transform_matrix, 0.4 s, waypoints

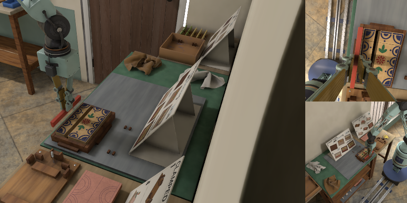R 496 -314 936, 0 0 -100, 0 -100 0, 12. Base. Camera -201 -897 1645, 75 24 -61, 35 -93 7
matrix: 1.000 0.003 0.001 0.496 0.003 -1.000 0.002 -0.314 0.001 -0.002 -1.000 0.936; gripper: 0.012
base: 0.000 0.000 0.000

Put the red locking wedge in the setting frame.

matrix: 1.000 0.003 0.001 0.497 0.003 -1.000 0.000 -0.320 0.001 0.000 -1.000 0.915; gripper: 0.000
